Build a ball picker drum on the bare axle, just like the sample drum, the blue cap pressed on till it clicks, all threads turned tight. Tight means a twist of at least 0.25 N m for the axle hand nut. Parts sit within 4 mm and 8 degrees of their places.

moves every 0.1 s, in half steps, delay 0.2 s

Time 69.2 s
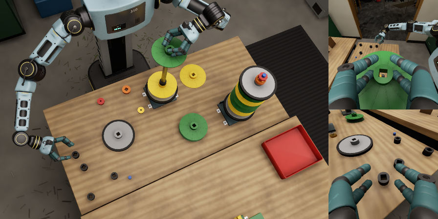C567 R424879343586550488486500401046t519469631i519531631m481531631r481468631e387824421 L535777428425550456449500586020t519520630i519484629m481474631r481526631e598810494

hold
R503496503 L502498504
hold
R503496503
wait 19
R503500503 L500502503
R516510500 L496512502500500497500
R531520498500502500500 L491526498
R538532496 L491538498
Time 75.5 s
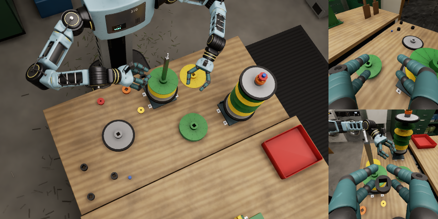C567 R515794409581551529534500406014t519483629i519514628m481523631r481477631e408804404 L575840415467551420407500538052t519534631i519466631m481465631r481535631e598825534

R581426583500500497500 L516562424498448499500
R572448573500496497500 L497582418498448499500
R558466558500492500500 L482596416498450499500
R535484536 L474608420498456499500
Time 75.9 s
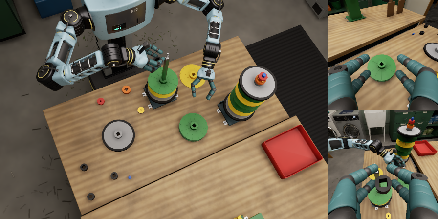C567 R529780422582551528532500405014t519483629i519514628m481523631r481477631e422794400 L581848404491551414401500511052t519534631i519466631m481465631r481535631e594836524

R516492519 L471612430498462499500
L475600452498474499500
L481580473498484499500
L488550490e474520488
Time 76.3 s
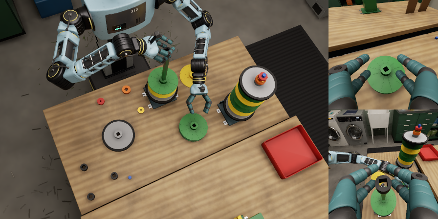C567 R535777428580551531535500406014t519483629i519514628m481523631r481477631e428792400 L579865391511551414401500487052t519534631i519466631m481465631r481535631e580851512

L494526498
hold
hold
hold
